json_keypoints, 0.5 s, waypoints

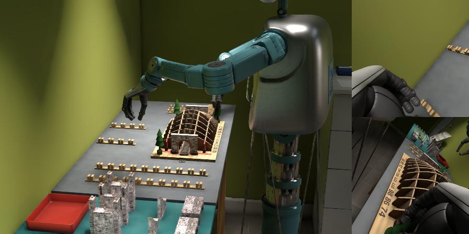R 356 -228 84, 0 6 -100, 6 100 6, 13, tips 15 32 124, 24 59 125, 6 61 125. L 499 381 202, 0 0 -100, -100 0 0, 14, tips 15 -32 124, 24 -62 125, 7 -61 126. Base. Camera -295 2091 817, 33 -89 -31, -94 -35 0
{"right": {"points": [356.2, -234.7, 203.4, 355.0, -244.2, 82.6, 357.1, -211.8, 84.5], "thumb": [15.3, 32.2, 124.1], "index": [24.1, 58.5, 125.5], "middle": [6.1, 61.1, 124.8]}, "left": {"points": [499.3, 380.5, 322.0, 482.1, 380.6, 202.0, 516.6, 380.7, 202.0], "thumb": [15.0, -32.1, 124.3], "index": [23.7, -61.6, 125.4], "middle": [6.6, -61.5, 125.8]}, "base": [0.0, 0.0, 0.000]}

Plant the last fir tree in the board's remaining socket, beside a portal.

{"right": {"points": [356.0, -234.9, 202.3, 354.1, -254.2, 81.0, 357.4, -202.3, 83.9], "thumb": [15.0, 23.8, 124.3], "index": [24.3, 70.4, 125.7], "middle": [6.1, 70.8, 124.8]}, "left": {"points": [499.1, 380.5, 322.3, 481.8, 380.5, 202.3, 516.6, 380.6, 202.3], "thumb": [15.0, -32.2, 124.3], "index": [23.7, -61.7, 125.3], "middle": [6.5, -61.5, 125.8]}, "base": [0.0, -0.2, 0.000]}
